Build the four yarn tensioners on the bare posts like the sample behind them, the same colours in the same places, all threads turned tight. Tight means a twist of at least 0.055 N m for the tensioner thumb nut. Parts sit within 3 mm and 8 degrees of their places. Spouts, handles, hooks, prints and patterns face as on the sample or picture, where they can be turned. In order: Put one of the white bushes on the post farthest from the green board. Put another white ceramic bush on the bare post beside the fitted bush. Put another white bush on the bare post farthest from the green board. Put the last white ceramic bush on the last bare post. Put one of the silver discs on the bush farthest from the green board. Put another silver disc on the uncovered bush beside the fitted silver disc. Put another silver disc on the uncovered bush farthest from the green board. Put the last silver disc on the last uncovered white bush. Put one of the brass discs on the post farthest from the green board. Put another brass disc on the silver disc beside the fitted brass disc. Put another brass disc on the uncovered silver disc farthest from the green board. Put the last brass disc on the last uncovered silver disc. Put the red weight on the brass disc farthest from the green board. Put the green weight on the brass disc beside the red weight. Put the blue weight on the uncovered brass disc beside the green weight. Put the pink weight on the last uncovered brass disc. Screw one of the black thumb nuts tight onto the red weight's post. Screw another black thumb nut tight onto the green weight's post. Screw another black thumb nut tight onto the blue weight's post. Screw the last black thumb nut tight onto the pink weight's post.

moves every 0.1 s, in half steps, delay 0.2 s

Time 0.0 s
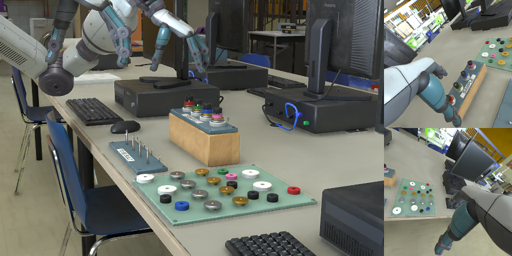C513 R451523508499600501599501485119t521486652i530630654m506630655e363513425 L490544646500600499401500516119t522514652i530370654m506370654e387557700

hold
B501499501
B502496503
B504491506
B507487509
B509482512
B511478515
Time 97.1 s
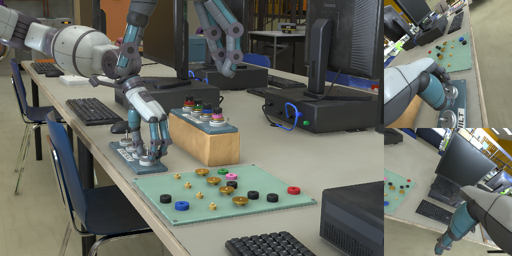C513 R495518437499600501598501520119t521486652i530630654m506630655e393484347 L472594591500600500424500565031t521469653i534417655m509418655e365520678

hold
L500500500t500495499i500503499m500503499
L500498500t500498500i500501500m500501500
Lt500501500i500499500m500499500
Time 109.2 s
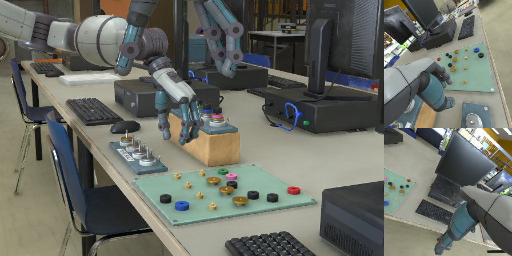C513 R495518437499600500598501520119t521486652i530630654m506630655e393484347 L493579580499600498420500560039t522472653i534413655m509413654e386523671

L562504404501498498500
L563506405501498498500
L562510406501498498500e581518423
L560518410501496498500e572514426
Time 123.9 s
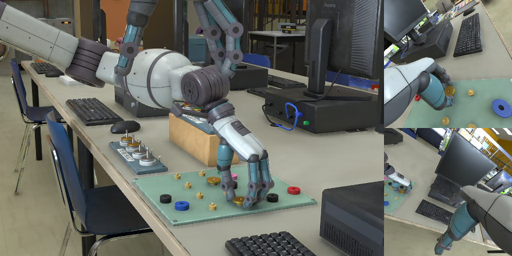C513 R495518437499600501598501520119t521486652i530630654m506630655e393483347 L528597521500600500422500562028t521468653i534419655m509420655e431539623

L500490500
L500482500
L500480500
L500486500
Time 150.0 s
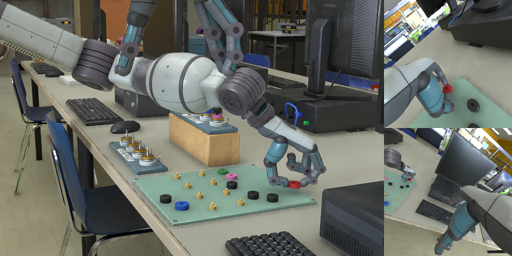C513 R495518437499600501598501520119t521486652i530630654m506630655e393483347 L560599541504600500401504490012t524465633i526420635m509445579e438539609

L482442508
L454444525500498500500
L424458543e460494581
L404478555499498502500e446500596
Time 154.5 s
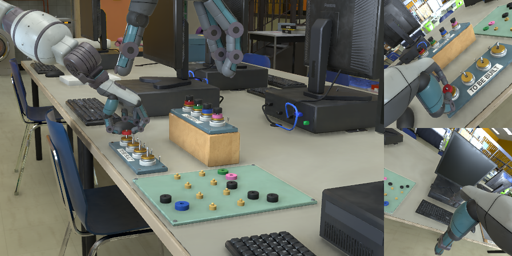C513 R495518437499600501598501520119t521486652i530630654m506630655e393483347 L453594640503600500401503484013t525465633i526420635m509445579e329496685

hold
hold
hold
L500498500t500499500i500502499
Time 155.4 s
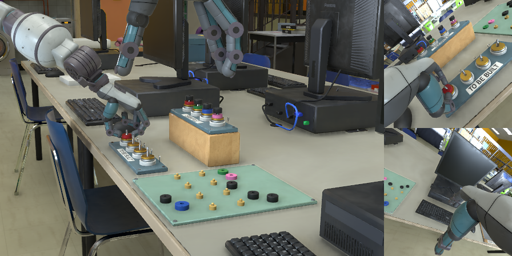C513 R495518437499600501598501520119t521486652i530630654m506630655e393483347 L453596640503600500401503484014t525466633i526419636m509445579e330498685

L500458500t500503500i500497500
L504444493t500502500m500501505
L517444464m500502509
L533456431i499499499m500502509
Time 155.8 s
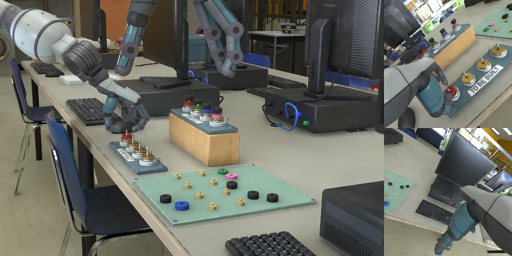C513 R495518437499600501598501520119t521486652i530630654m506630655e393483347 L453589640503600500401503484018t525469633i526417636m509445579e328494685

L547478410500502500500m500500508
L551496402500504500500m500499505e581566494
L552506401500504500500e588570489
L554504404501504498500e592570482
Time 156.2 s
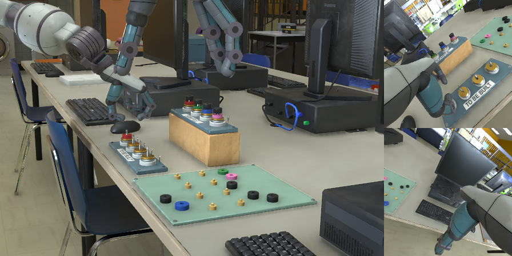C513 R495518437499600501598501520119t521486652i530630654m506630655e393484347 L459581628504600500401504484018t525469633i525415635m509447589e336501685

L560506407501504498500m500500501e596572475
L566506413501504498500e600568468
L575506418500504500500e602562463
L580506425500504500500
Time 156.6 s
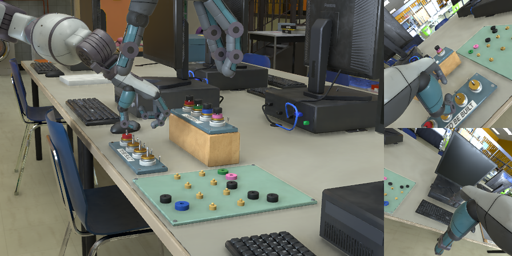C513 R495518437499600500598501520119t521486652i530630654m506630655e393484347 L470583608504600500401504487018t525469633i525415635m508446592e355516681

L588504434501504498500
L592504441501504498500
L597504448499504497500
L600506454499506497500e585522448
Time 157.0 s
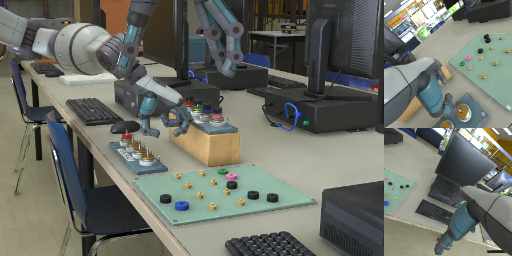C513 R495518437499600500598501520119t521486652i530630654m506630655e393484347 L487584592504600501401504490018t525469633i525415635m508446593e377528673

L600510459e583516447
L599514461501504498500e577516446
L579528468501504498500e558520452
L558534477499504497500e538518464
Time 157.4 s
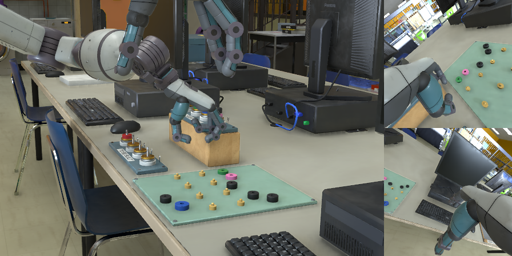C513 R495518437499600500598501520119t521486652i530630654m506630655e393483347 L508585582504600500400504493018t525469633i525415635m508446593e395533661

L532536488499504497500
L515530497
L504520500
L499510502
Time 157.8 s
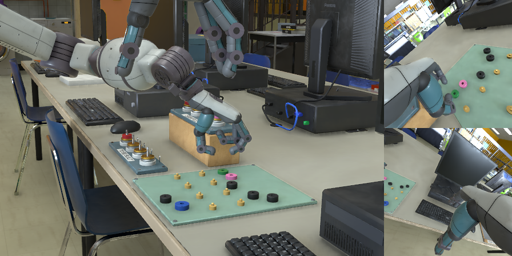C513 R495518437499600501598501520119t521486652i530630654m506630655e393484347 L521591576504600500400504496018t525469633i525415635m508446593e405537653

L499504502
hold
L500500500
hold
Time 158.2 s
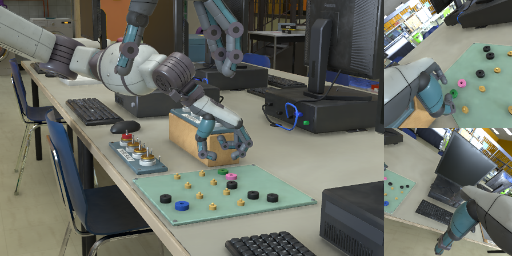C513 R495518437499600501598501520119t521486652i530630654m506630655e393484347 L521594576505600500400505497018t525469633i525415635m508446593e405538652

L500502500
L500514500
L498526499
L498532499
L500530500
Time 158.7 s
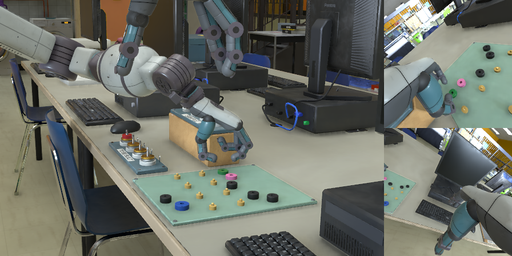C513 R495518437499600501598501520119t521486652i530630654m506630655e393483347 L521596576505600500400505497018t525469633i525415635m508446593e405539652

L500522500
L499514497
hold
hold
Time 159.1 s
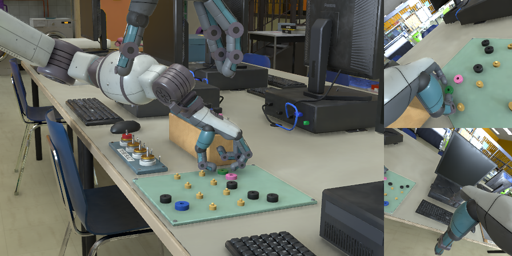C513 R495518437499600501598501520119t521486652i530630654m506630655e393484347 L521601576505600500400505497018t525469633i525415635m508446593e404542651

hold
Lt499496500i500503500
L502500501t499495500i500504500
Li501504500
Li500504500
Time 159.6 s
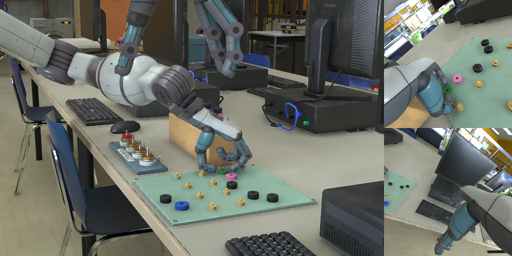C513 R495518437499600501598501520119t521486652i530630654m506630655e393484347 L521602576505600500400505497014t524466633i526417635m508446593e404542651

Li500504500
Lt500499500i500504501
Lt500498500i500504500
Lt500497500i500500501
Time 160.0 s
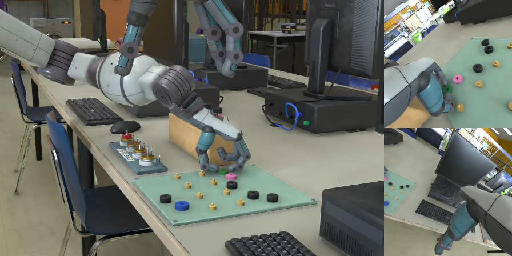C513 R495518437499600501598501520119t521486652i530630654m506630655e393484347 L522602576505600500400505497010t524464633i526421635m509446593e404542651

Lt501499499i501502499m500500499
Lt501498498i501503498m500500497
Lt501497499i501505498m500500496
L500500500m500500496
L500498500t500496499m500500496
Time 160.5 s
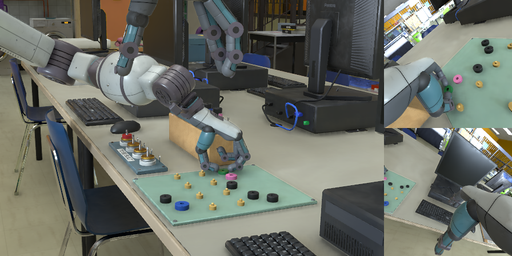C513 R495518437499600501598501520119t521486652i530630654m506630655e393484347 L522601576505600500400505497009t524463633i527422635m509446592e404542651

L500498500t500495498i500506498m500500496
L500494500t500494498i501506498m500500496
L500488500
L500484500m500500496e502488505
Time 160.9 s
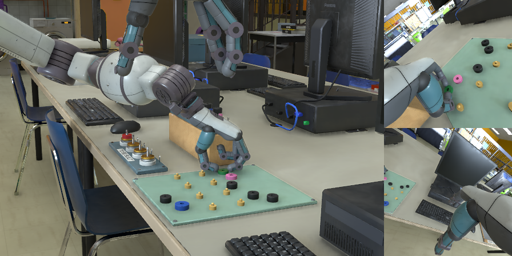C513 R495518437499600501598501520119t521486652i530630654m506630655e393484347 L521601576505600500400505497009t524464633i526423636m509446586e404542651

L500480500t500496498i500504498e503486506
L500484500m500499497
hold
hold
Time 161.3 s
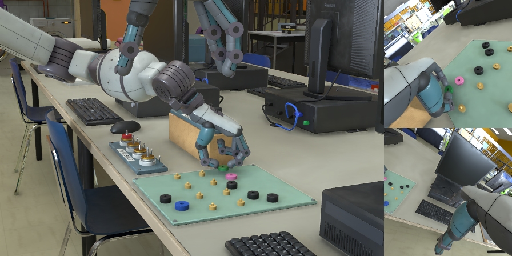C513 R495518437499600501598501520119t521486652i530630654m506630655e393483347 L522598576505600500400505497009t524464634i527423636m509446582e404540652

hold
L500498500t501495498i501505497
L500496500t500493498i501507497
Lm500500499
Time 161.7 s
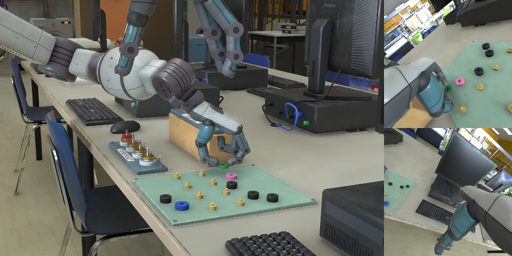C513 R495518437499600501598501520119t521486652i530630654m506630655e393483347 L521597576505600500400505497009t524464633i526423636m509445581e405540652

hold
L500498500t501493497m500499498
L500494500
L500484500
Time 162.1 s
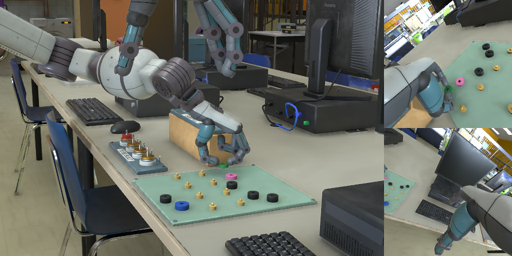C513 R495518437499600501598501520119t521486652i530630654m506630655e393483347 L521597576505600500400505497009t524464634i526423636m509445579e405539652

L499474502
L488458505
L471450511500498500500
L444454524e462474541
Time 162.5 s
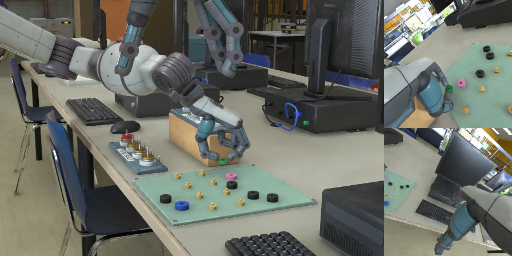C513 R495518437499600501598501520119t521486652i530630654m506630655e393483347 L521593576505600500400505497009t524463634i526424636m509444579e405538652

L419468531500496500500t501491496i502508496e442474553
L406482540500496500500t501490496i502510496
L402492542499496502500t501488496i502511495
L405496549499496502500t501487495i502512494
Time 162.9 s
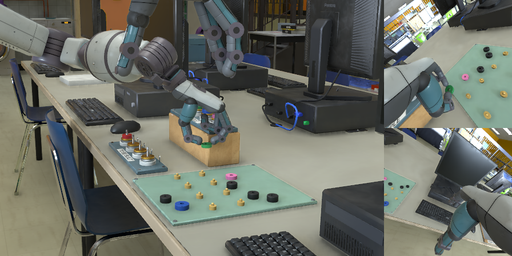C513 R495518437499600501598501520119t521486652i530630654m506630655e393483347 L508584581506600500400506494009t524463634i527424636m509444578e397534660

L409498555499494502500t501486494i502514493
L415498563t502485493e410458549
L419498570501496503500e408450548
L421496573501496503500i503514492e405446544
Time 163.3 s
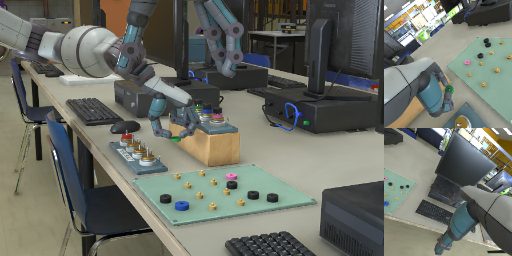C513 R495518437499600501598501520119t521486652i530630654m506630655e393483347 L487583594506600500401506491009t524463634i526424636m509444578e374527673

L425498575499494502500t501489495i502511494e404444539
L429496580t501488495i502512494e405436532
L434496580499496502500t501489495i502511494
L446496571500496500500t501493497i502507497
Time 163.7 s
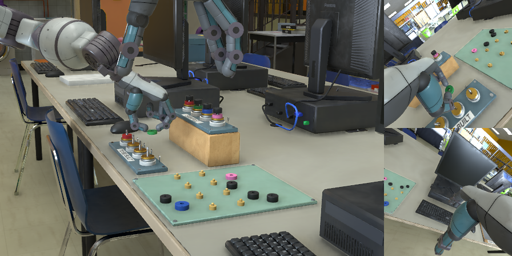C513 R495518437499600501598501520119t521486652i530630654m506630655e393483347 L471583610506600501401506487009t524463634i526424636m509444578e354515682

L457498558500496500500
L471498541501496503500
L480498528501496503500i501507496
L491500513
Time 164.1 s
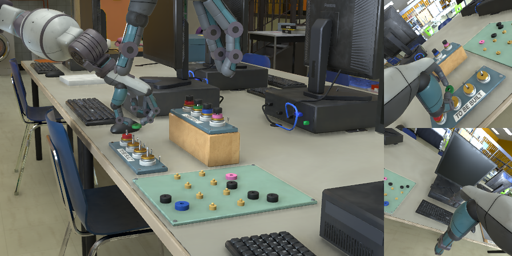C513 R495518437499600501598501520119t521486652i530630654m506630655e393483347 L462582621506600501401506485009t524463634i527424636m509444578e342506685

L494500506
hold
L499500502
hold
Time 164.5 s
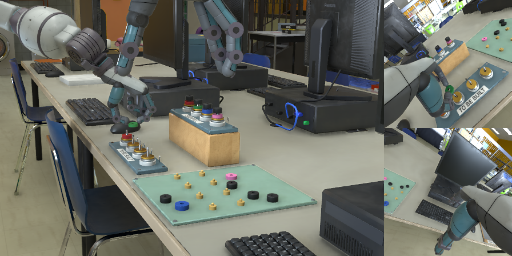C513 R495518437499600501598501520119t521486652i530630654m506630655e393484347 L460582624505600501401505484009t524463634i527424636m509444578e338503685

hold
L499508502497500501500
L501514503495500504500
L500520504495500504500
L501522503496500503500
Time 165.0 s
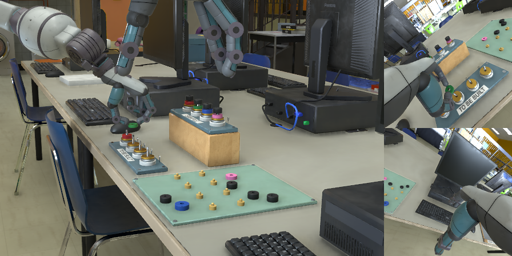C513 R495518437499600501598501520119t521486652i530630654m506630655e393484347 L459584624504600499401503483009t524463634i527424636m509444578e338503685

L501520503
L500514500499500502500
L500514500
L500518500
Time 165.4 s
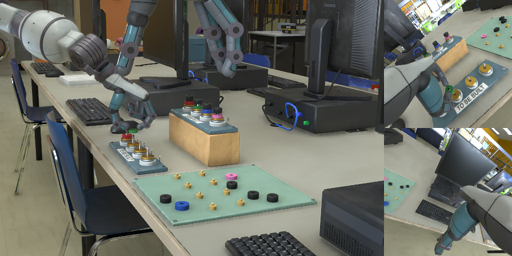C513 R495518437499600501598501520119t521486652i530630654m506630655e393484347 L460587625502600498401502483009t524463634i527424636m509444578e339504685

L500524500
L500528500
L500526500
L498520499
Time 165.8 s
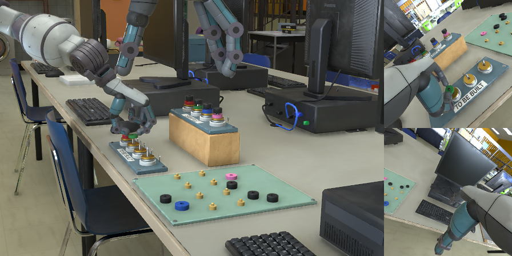C513 R495518437499600501598501520119t521486652i530630654m506630655e393484347 L460592625502600498401501483009t524463634i527424636m509444578e339507684

L500510500
hold
hold
hold
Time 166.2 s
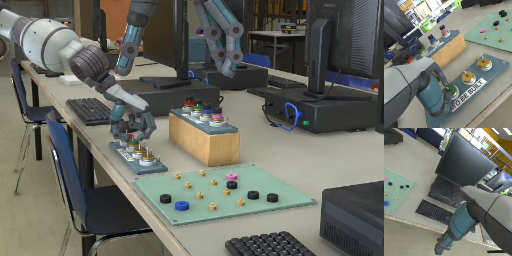C513 R495518437499600501598501520119t521486652i530630654m506630655e393484347 L460595625502600497401501483009t524463634i527424636m509444578e340508684

Lt500496498i500504498
L500498500t500499500i500501500
L500496500t500501500i500499500
L500494500
L500486500t500502500i500498500
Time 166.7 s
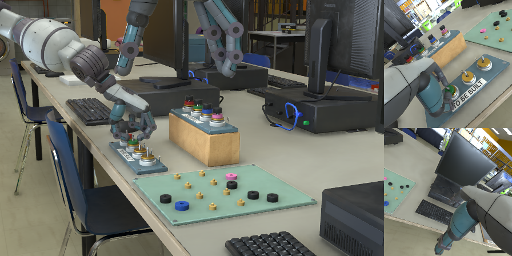C513 R495518437499600501598501520119t521486652i530630654m506630655e393484347 L460594625502600498401501483009t524463634i526424636m509444578e340508684

L500476500t500504500i499495500m500501506
L500458496t500507499i499492499m500500507
L503444486t500507500i499492499m500500507
L517450452t500503500m500500507e530508498
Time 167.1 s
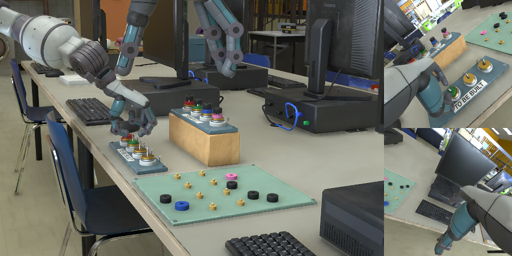C513 R495518437499600501598501520119t521486652i530630654m506630655e393484347 L460591625502600498401501483013t524466634i526420636m509445581e339506684

L529468418m500501506e567536491
L539488396m500501506
L539500391503500499500
L537504390
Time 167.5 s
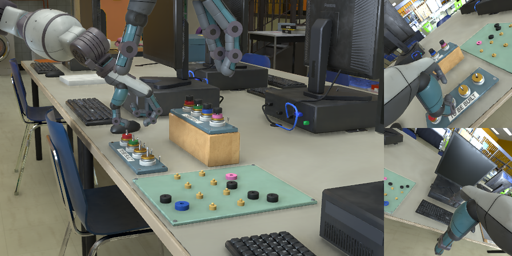C513 R495518437499600501598501520119t521486652i530630654m506630655e393483347 L463582613502600498401502483021t524470634i525413635m509445590e345508684

L536504392
L537504390e604566452
L537504390e603560445
L539504391e602558437
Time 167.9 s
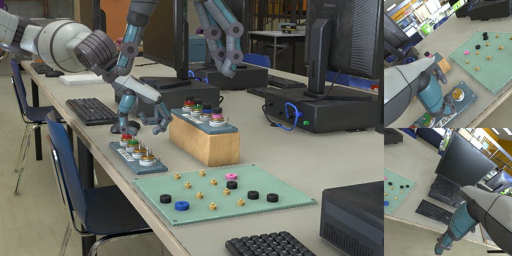C513 R495518437499600500598501520119t521486652i530630654m506630655e393484347 L472583587502600498401502483021t524470634i525413635m509445593e371528674

L537506390e599556431
L536506392501500498500e596552425
L536504392e591546420
L536504392e589540416
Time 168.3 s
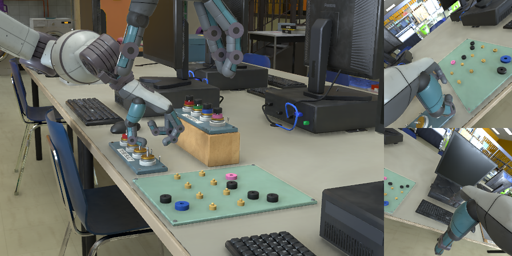C513 R495518437499600500598501520119t521486652i530630654m506630655e393484347 L479583567502600499401502483021t524470634i525413635m509445593e387537664

L536504392e585536412
L538504393501500498500e580532407
L536506392e577526405
L536512392e569524403
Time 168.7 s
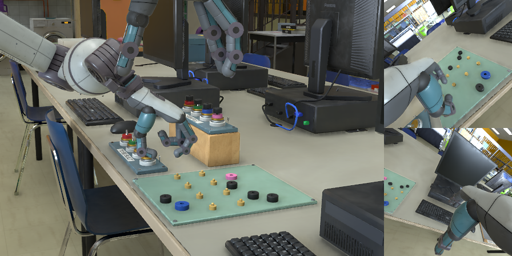C513 R495518437499600500598501520119t521486652i530630654m506630655e393484347 L488584542503600499401503483021t524470634i525413635m509445593e410547642

L535518398501500498500e560522407
L527530417e539520424
L518540442501500498500e521520445
L510540469
